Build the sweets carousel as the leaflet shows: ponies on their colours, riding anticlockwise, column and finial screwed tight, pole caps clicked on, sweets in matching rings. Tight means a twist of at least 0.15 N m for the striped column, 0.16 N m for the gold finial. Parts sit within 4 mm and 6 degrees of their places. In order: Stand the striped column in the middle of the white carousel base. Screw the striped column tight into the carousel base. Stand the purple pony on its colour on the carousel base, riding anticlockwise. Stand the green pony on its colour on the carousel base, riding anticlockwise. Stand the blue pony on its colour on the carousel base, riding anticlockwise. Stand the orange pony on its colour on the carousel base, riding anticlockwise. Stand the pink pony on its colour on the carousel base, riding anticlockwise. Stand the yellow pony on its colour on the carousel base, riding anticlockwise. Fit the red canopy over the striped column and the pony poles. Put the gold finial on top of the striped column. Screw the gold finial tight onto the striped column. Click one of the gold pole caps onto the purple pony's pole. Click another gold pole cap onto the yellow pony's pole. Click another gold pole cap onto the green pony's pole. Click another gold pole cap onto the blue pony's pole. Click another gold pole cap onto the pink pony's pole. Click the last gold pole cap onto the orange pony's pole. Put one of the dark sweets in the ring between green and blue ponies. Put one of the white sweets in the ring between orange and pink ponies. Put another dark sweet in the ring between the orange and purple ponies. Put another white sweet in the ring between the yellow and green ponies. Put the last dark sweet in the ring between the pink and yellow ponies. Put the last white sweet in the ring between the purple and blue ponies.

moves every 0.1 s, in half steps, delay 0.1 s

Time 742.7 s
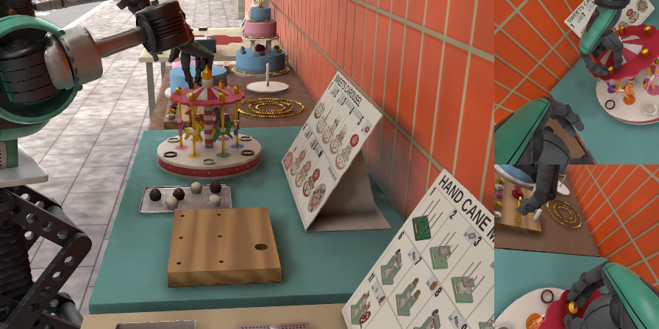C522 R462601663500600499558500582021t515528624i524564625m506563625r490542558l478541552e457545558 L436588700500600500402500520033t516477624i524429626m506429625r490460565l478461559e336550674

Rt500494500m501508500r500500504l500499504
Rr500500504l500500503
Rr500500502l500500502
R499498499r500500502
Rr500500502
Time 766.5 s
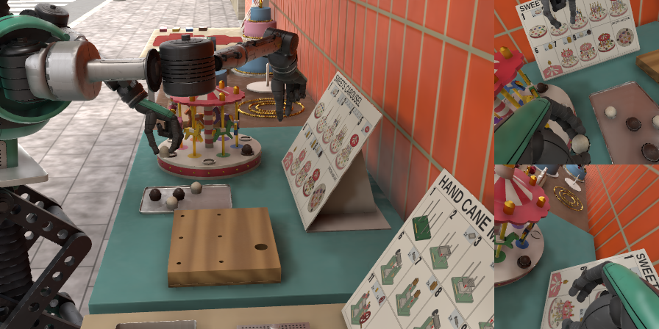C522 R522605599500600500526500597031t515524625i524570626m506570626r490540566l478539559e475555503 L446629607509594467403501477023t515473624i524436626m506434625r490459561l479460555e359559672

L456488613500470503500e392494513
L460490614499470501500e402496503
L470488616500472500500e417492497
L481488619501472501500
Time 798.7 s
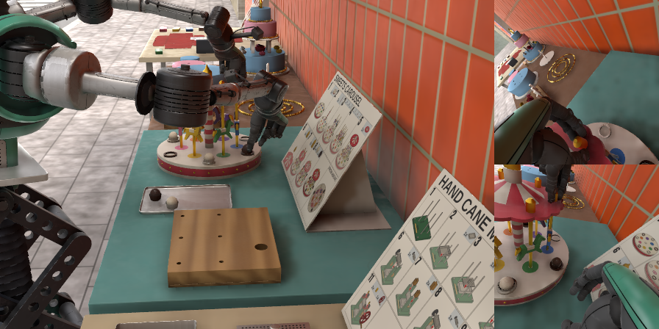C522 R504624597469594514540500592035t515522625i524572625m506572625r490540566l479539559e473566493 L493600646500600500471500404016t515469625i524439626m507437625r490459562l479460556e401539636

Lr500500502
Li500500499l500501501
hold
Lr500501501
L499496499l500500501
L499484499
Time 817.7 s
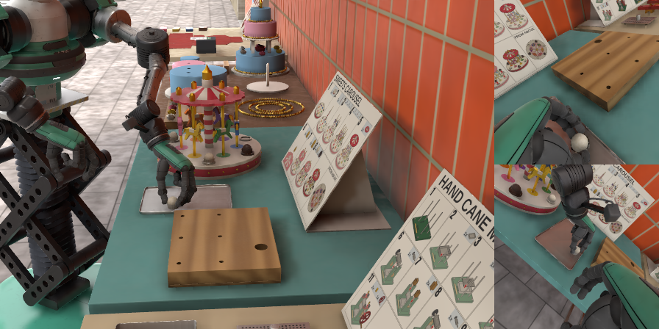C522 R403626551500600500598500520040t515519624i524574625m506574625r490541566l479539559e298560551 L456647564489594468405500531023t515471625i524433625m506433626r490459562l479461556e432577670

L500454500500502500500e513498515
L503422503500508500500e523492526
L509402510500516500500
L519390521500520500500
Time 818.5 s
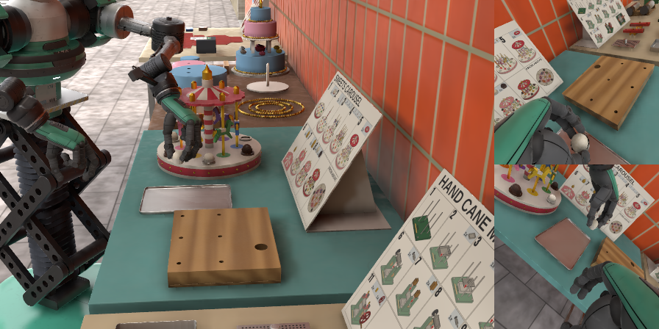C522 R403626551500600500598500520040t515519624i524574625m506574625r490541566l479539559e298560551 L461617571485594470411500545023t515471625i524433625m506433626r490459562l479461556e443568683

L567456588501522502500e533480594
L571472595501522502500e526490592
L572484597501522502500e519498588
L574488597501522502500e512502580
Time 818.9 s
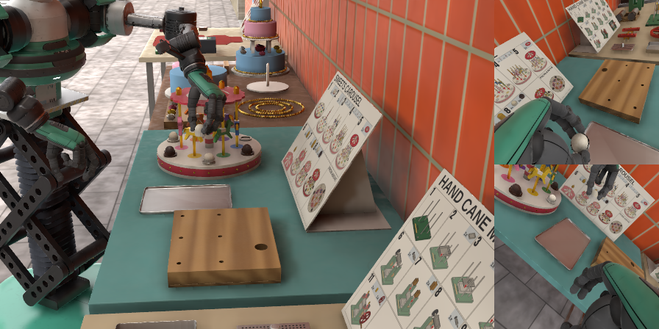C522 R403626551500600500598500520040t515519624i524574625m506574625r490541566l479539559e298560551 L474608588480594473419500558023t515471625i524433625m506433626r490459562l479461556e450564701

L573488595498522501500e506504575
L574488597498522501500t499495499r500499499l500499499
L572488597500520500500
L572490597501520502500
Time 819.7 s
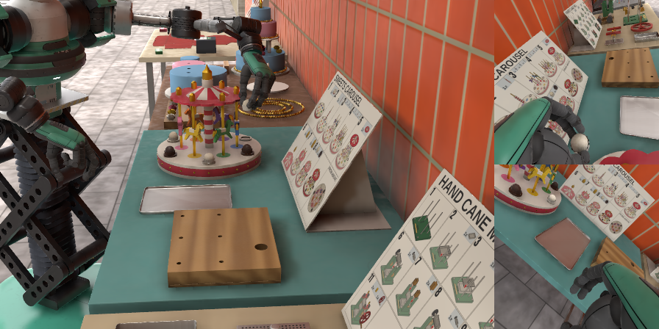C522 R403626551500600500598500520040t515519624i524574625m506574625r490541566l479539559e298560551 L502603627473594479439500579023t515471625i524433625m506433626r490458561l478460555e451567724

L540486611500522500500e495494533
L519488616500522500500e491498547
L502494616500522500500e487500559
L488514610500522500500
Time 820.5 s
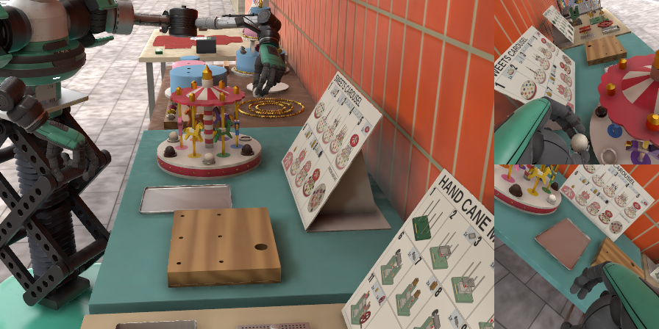C522 R403626551500600500598500520040t515519624i524574625m506574625r490541566l479539559e298560551 L508608668468594487465501594023t515471625i524433625m506433626r490458561l478460555e446569742

L468602476502518499500
L466576477500514500500e497524490
L473550485500510500500
L485522492
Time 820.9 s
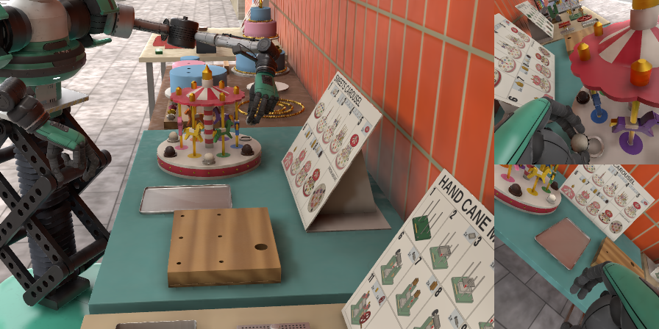C522 R403626551500600500598500520040t515519624i524574625m506574625r490541566l479539559e298560551 L503627666467594492476500597023t515471625i524433625m506433626r490458561l478460555e446577739

L495510497
hold
hold
hold
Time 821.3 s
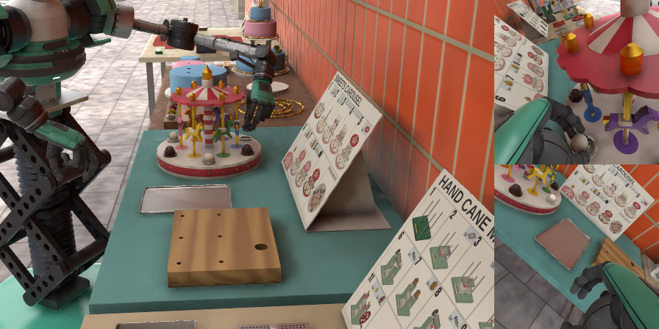C522 R403626551500600500598500520040t515519624i524574625m506574625r490541566l479539559e298560551 L500631664466594493479500598023t515471625i524433625m506433626r490458561l478460555e446577739

L493506498
L490516495
L493522496
L498520499
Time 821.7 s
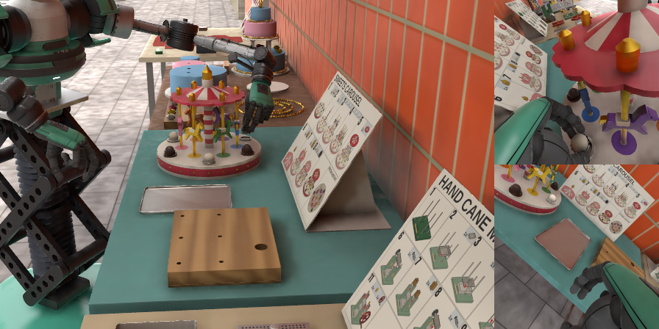C522 R403626551500600500598500520040t515519624i524574625m506574625r490541566l479539559e298560551 L499634664466594493479499598023t515471625i524433625m506433626r490458561l478460555e446578739

L500516500
L501514498
L503512495
L501510496
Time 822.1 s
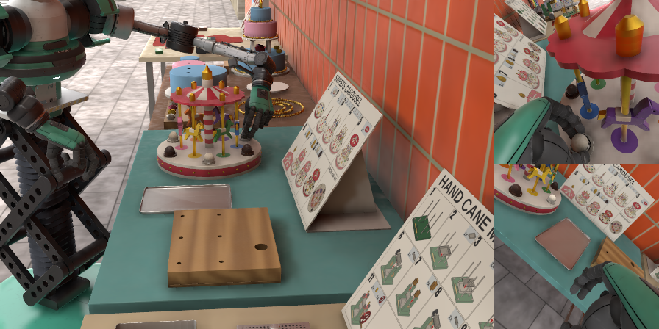C522 R403626551500600500598500520040t515519624i524574625m506574625r490541566l479539559e298560551 L499637663466594493479500598023t515471625i524433625m506433626r490458561l478460555e445579738

L501508498
hold
L500506500500500500500
hold
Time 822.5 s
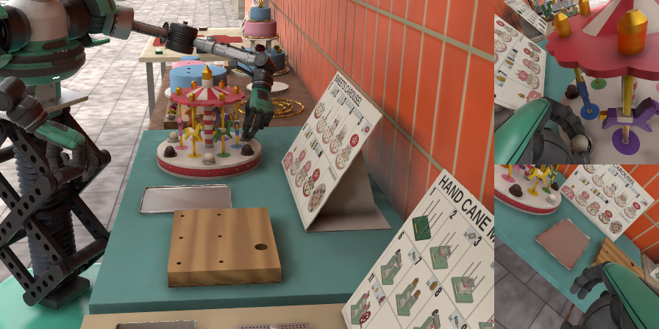C522 R403626551500600500598500520040t515519624i524574625m506574625r490541566l479539559e298560551 L499637663466594493479500598023t515472625i524434625m506435625r490458561l478460555e446580737

hold
R517490516t500505500i500496500m500495500 L500504500t500497499m500501500
R534480536500502500500 L500502500t500499500m500501500
R556468558500504500500t500505500i500496500m500495500 L500500500t500501500i500499500m500499500
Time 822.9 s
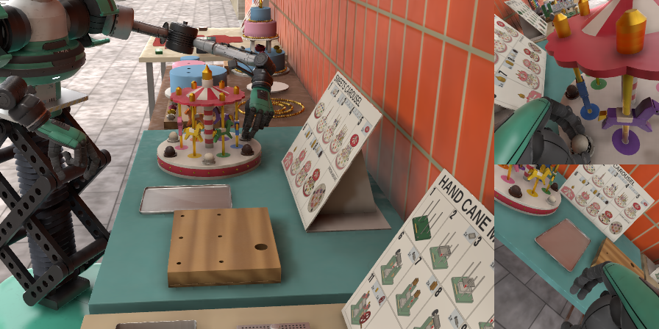C522 R405625553500600500598500520036t515521624i524572625m506572625r490541566l479539559e299560551 L499637663467594493479500598023t515473625i524434625m506435625r490458561l478460555e445580737

R568460571500506500500t500504500i500496500m500496500 L501496502t500501500i500498500m500498500
R577456579500508500500t501509498m500496498r500500499 L506482505t500502500i500496500m500497500
R577456581500508500500t500501500i500499500m500499500r500500501e584486481 L511464509500498500500t500503500i500496500m500497500
R577456581500508500500t500505499i500498500m500497500r499500500e594484486 L518444526500490500500t500506499i500494500m500494500r500500502l500500502
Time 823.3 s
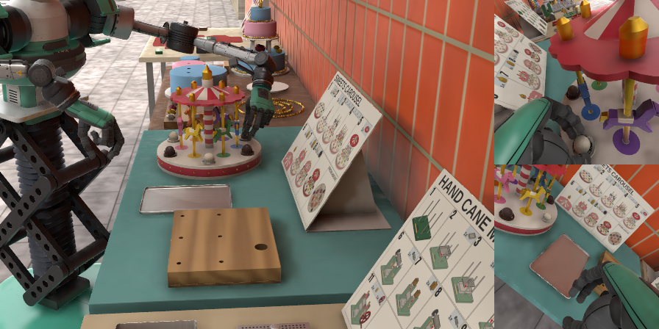C522 R418617567500600501599500515024t516528624i524568625m506567624r490541565l479539559e310560547 L500635663466594493479500598028t515475625i524432625m506433625r490458561l478460555e446580737

R577454581498508499500t501513496i499493498m500493498r500500498l500500498e600484492 L522440545500480500500r500501503
R576454583499508498500t500498500i500499500m500501500r499500500l500500501e600484499 L521460575500472500500r500502503
R575454582499506498500m500503501r500500501l500500501 L515496596500468500500t500501500r500501503l500500502
R577454581500506500500 L509518606501468502500
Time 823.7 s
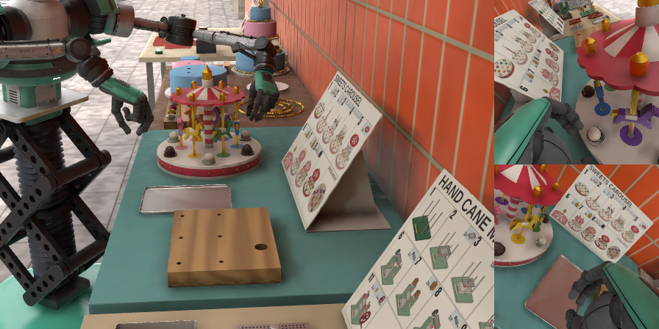C522 R434608583500600500599500510016t516533622i523565624m506564624r490540565l479539559e329556545 L504626674468594488465500594038t515480624i524427625m506428625r490460564l478460557e444575745

R577454581500506500500 L508520600500470500500r500500502e462484568
R577454581500508500500 L506516575500478500500i500500501m500499501l501501502
R575454580499508498500 L503510551500486500500
R575456582499508498500 L501506523
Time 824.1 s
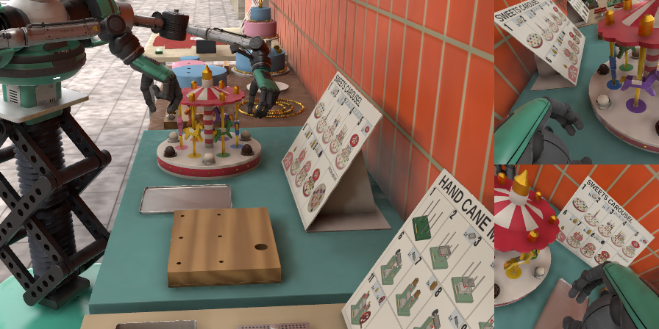C522 R449599599499600500600501505026t515526624i524567625m506567625r490540566l479539560e351552550 L506630691471594483449500586039t515480624i524426625m506427625r490460566l479460559e437573759

R577456579499506498500e595470557 L500500508500498500500
R577454581500506500500e589466565
R575454582500508500500
R570454585501508498500
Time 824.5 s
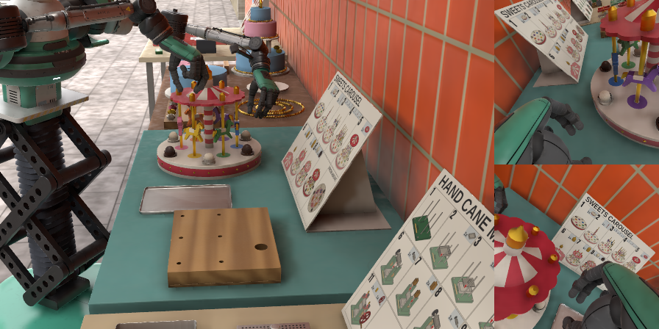C522 R465590615499600500600501501026t515526624i524567625m506567625r490540566l479539560e370547561 L506630693471594482447500585039t515480624i524427626m506426626r490460566l479461560e435573761

R565456589499508498500
R556454594499506498500e562476588
R548454600499506498500e556470596
R534458605499506498500e548474594 L500500500
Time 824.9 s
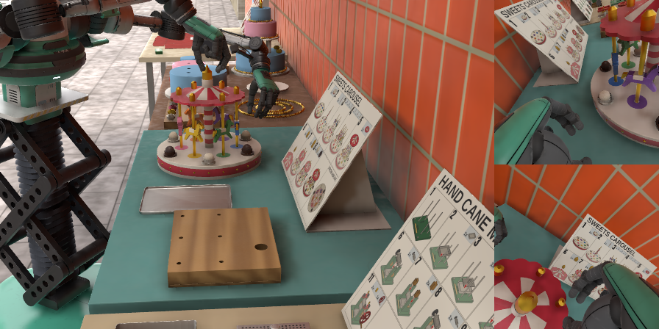C522 R477581633499600500600501496026t515526624i524567625m506567625r490540566l479539560e385542578 L506630693471594482447500585039t515480624i524427626m506426626r490460566l479461560e435572761

R523464608499508498500e535476594
R513484609499508498500
R507512605499508498500
R504554580501506498500
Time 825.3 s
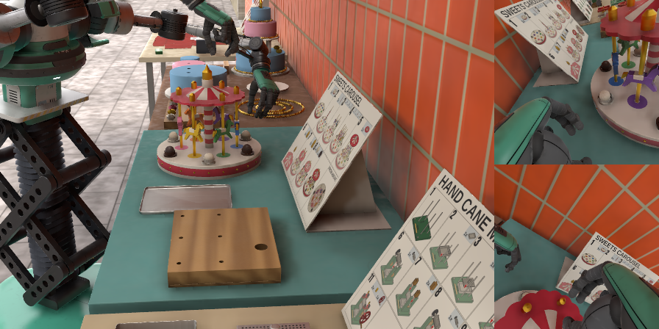C522 R482576655499600500600501490026t515526624i524567625m506567625r490540566l479539560e394537598 L506630693471594482447500585039t515480624i524427626m506426626r490460566l479461560e435572761

R503582549501506498500
R500580521500506500500e510530514
R500556506500504500500e507516508
R501528502
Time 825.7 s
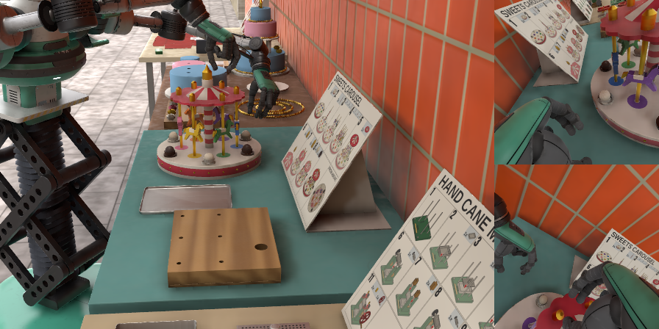C522 R482589664500600500599500487026t515526624i524567625m506567625r490540566l479539560e397543606 L506630693471594482447500585039t515480624i524427626m506426626r490460566l479461560e435573761

hold
R498500501
hold
hold
R495518497t500504501i500496501m500495500e501518491
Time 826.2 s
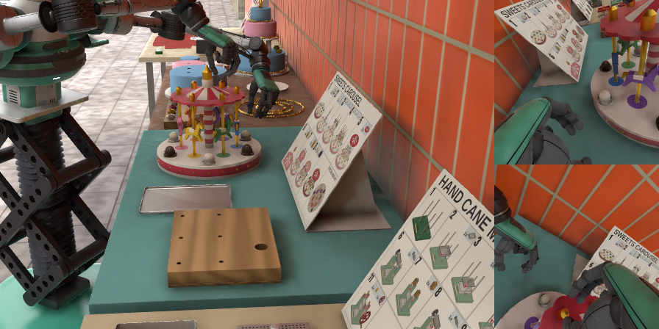C522 R482593665500600500599500486026t515526624i524567625m506567625r490540566l479539560e397543606 L506630693471594482447500585039t515480624i524427626m506426626r490460566l479461560e435573761

R491536497e504534486
R493544496i500495500m500494500
R497536497t500505500i500493500m500494500
R498522501t500506500i500493500m500494500
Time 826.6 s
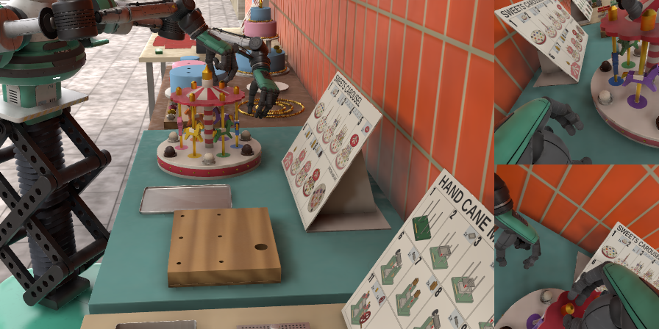C522 R481598664500600500599500486018t515530625i524563626m506562626r490540566l479539560e398548604 L506630693471594482447500585039t515480624i524427626m506426626r490460566l479461560e435573761

R498508501t500506500i500494500m500494500
Ri500498499
Rt500504498i499496498m500498498r500500499l500500499
Rr500500497l500500498
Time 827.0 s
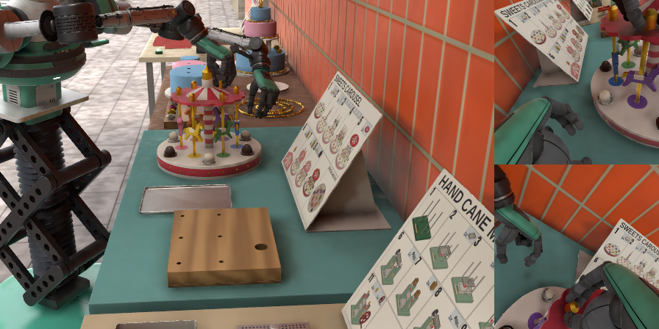C522 R481601664500600500599500486010t515533625i524558626m507558626r490540566l479539560e398549604 L506630693471594482447500585039t515480624i524427626m506426626r490460566l479461560e435573761

Rt500504498l500500497
Rr500500497
R500498500500508500500
R500498500500524500500e506514521
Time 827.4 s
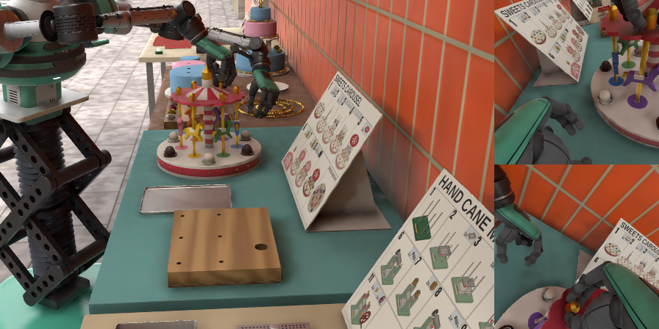C522 R481601664500600500599500486010t515533624i524558626m507558625r490540563l478539557e398550604 L506630693471594482447500585039t515480624i524427626m506426626r490460566l479461560e435573761

R501498502500528500500
hold
Rt501504499r500501499l501501499
hold
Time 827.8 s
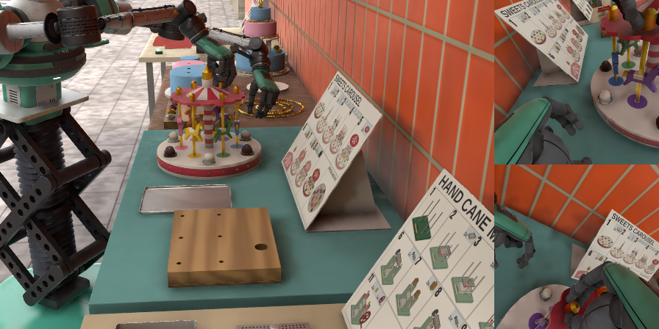C522 R481601664500600500596500472010t515533624i524558626m507558625r490540562l478539557e399551607 L506630693471594482447500585039t515480624i524427626m506426626r490460566l479461560e435573761

hold
hold
Rt500502500i500498500m500499500 L503492518t500505500i500495500m500495500
Rt499500500i500499500m500500501 L507484538t500510500i500489500m500490500
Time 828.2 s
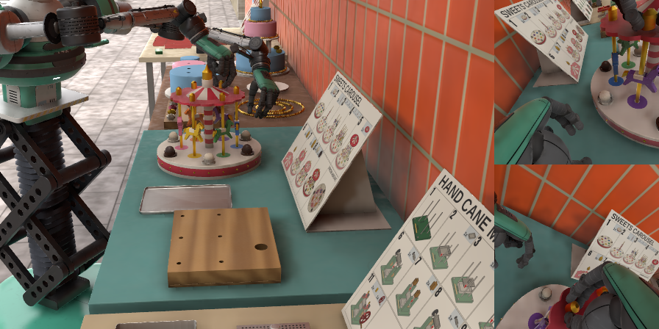C522 R481601664500600500596500473010t515533624i524558626m507558625r490541562l479540556e399551607 L506630693471594482447500585039t515480624i524427626m506426626r490460566l479461560e435573761

R499496498t500499500i500501500m500501500 L513472563t500515500i500484500m500485500
R500492500t500499500i500502500m500502500 L515466577t501517500i500484500m500484500
R498478501t500498499i500503499m500503499 L518464585
R498458501t500497500i500503500m500503500 L516466579
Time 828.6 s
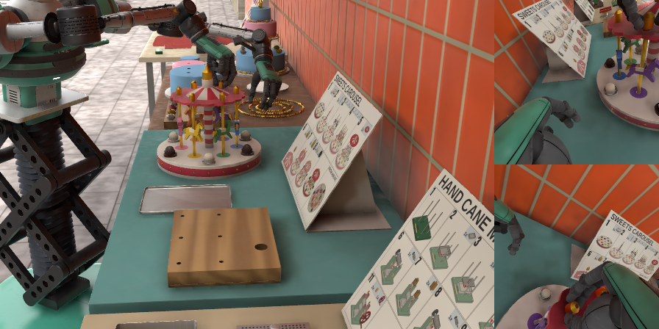C522 R481600664500600500596500473013t515532625i524559626m507559625r490541562l479540556e399551607 L509625706471594482447500585073t515497625i524409626m506409626r490460566l479461560e434571763

R497432497500496500500t500492500i500510500m500509500r500500502l500499501 L512474561t500502500
R495416489500490500500t500487500i500514500m500514500l500499502 L508482539
R483414465500484500500t500484500i500518500m500517500r500499503l500499503e482458453 L503492518
R472426437500478500500t500482500i500518500m500518500r500500502l500500502e472462421 L500496506
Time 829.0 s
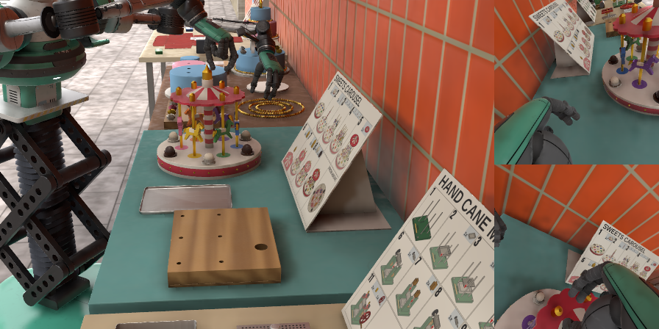C522 R481589664500600500597500475028t515525625i524568626m507568625r490541563l479539557e398546606 L511621717471594482447500585080t515501625i524406626m506406626r490460566l479461560e433569764

R462456409500476500500t500482500i500518500m500518500r500500502l500500502e464480396
R455488395500476500500t500485500i500515500m500516500r500500501
R451508387501476502500
R451516387501476502500
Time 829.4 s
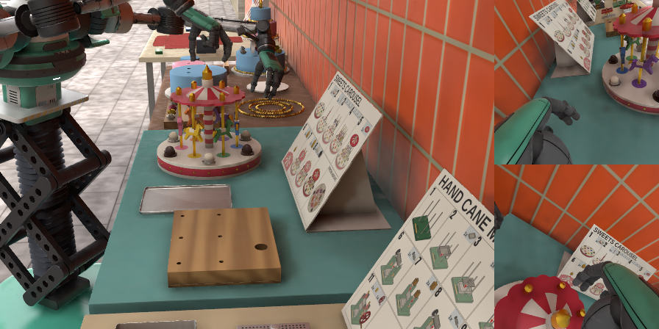C522 R474579648501600500600499491072t515503625i524590626m507590625r490541565l479539559e391542588 L511620718471594482447500585080t515501625i524406626m506406626r490460566l479461560e433569764

R451516389501476502500e427526397
R450518390501476502500e424524410
R450514390501476502500e416524417
R450518390501476502500
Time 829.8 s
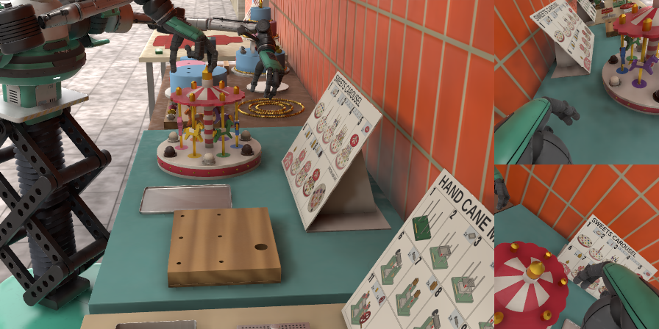C522 R463582623501600500600499509081t515499624i524594626m507595625r490541566l479539560e377547567 L511620718471594482447500585080t515501625i524406626m506406626r490460566l479461560e433569764

R454514391500476500500
R454516391501476502500
R452514391501476502500
R450514390499476502500e418518464
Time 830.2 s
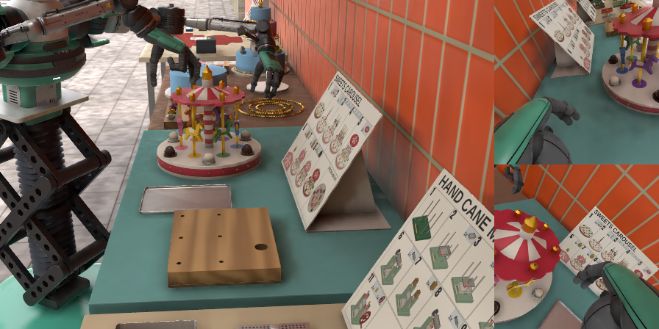C522 R453585601500600500597500526081t515499625i524594626m507595625r490541566l479539560e360554554 L511620718471594482447500585080t515501625i524406626m506406626r490460566l479461560e433569764

R451514389498476501500e425514473
R452516391500476500500e431514479
R456528398500476500500e439518485
R462538411500476500500
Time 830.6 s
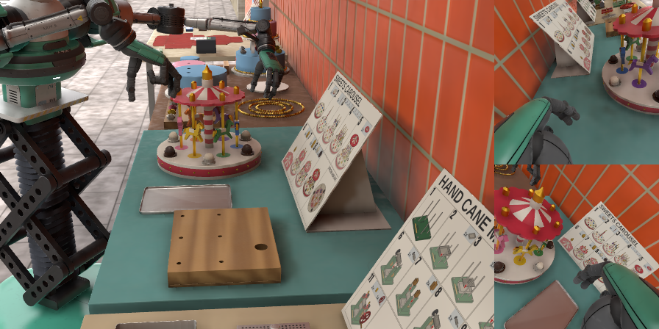C522 R444588579501600500591499541081t515499625i524594626m507595625r490541566l479539560e344557548 L511620718471594482447500585080t515501625i524406626m506406626r490460566l479461560e433569764

R476544442501482502500
R487540472501488502500
R496526495
hold
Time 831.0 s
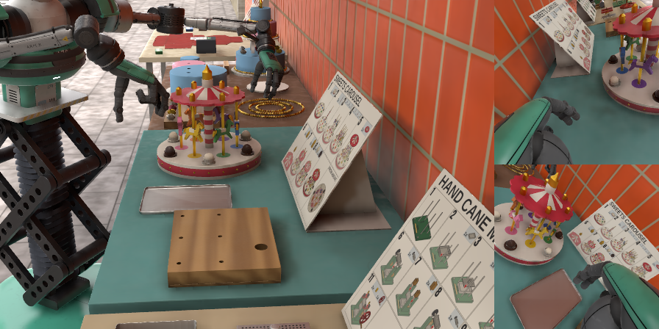C522 R439596569500600501586500551081t515499625i524594626m507595625r490541566l479539560e338561546 L511620718471594482447500585080t515501625i524406626m506406626r490460566l479461560e433569764

hold
R500498500
hold
hold
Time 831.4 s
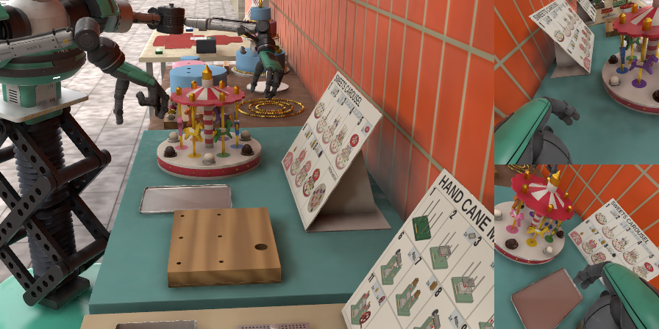C522 R439597569500600500586500551081t515499625i524594626m507595625r490541566l479539560e338561546 L511620718471594482447500585080t515501625i524406626m506406626r490460566l479461560e433569764

hold
hold
hold
hold
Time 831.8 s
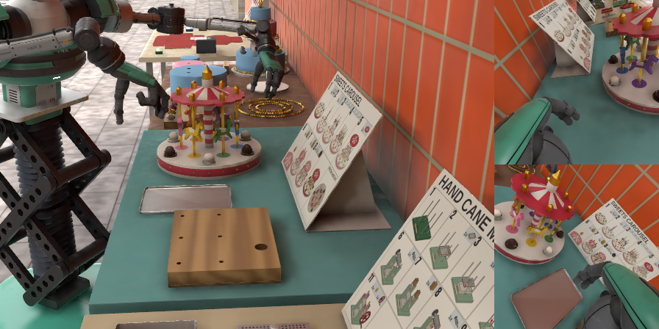C522 R439597569500600500586500551081t515499625i524594626m507595625r490541566l479539560e338561546 L511620718471594482447500585080t515501625i524406626m506406626r490460566l479461560e433569764

hold
hold
hold
hold
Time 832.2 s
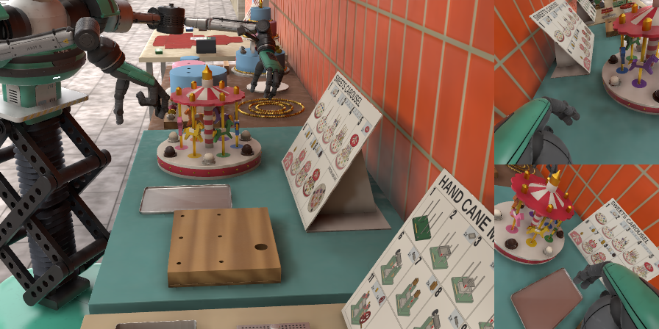C522 R439597569500600500586500551081t515499625i524594626m507595625r490541566l479539560e338561546 L511620718471594482447500585080t515501625i524406626m506406626r490460566l479461560e433569764

done
